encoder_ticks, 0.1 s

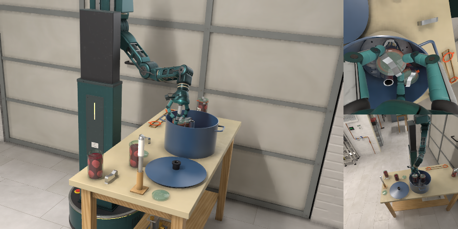R joints 111 48 58 -29 -85 -145, -178 -485 175, 1 21 -98, 89 44 10, 58, tips 0 -47 152, 11 7 144, -45 26 152. Torso joints 699. Base. Camera -1795 -1020 793, 89 31 -33, 35 -94 7
3315,2591,2710,1716,1081,402,58,0,-47,152,11,7,144,-45,26,152,699,0,0,2048

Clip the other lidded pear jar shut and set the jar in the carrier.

3316,2589,2683,1721,1107,417,43,0,-20,145,11,7,144,-6,9,141,699,0,0,2048
